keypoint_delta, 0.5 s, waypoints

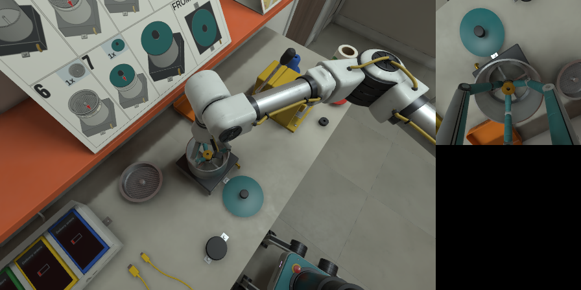R -2 619 276, 0 100 0, -98 1 20, 26, tips 0 -19 198, 17 9 199, -17 10 199. Camera 725, 4 89 45, 100 -5 0

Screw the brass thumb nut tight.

R500500500461500478539500522t500513496i481492493m516490494
